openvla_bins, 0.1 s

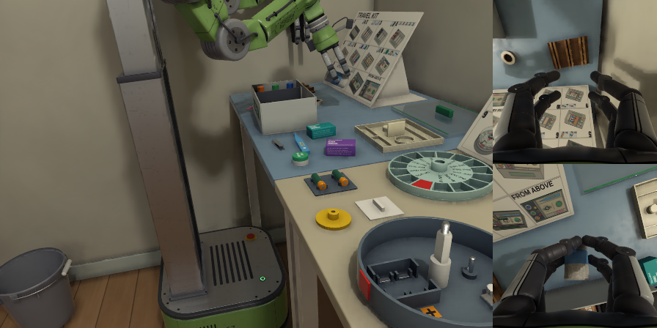R 288 -273 1087, 49 82 31, -14 43 -89, 0, tips 18 3 142, 18 18 143, -18 27 146, -18 -22 146. L 205 -478 1365, 10 91 41, -7 -40 91, 45, tips 19 30 147, 18 -30 146, -18 -31 146, -18 31 147. Base. Camera 1147, -11 -90 -41

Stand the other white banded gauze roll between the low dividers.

126 121 130 126 127 108 0 128 128 128 128 128 128 128 128 128 128 128 128 128 128 128 128 128 128 90 128 128 128 128 128 128 128 128 128 128 128 128 128 128 128
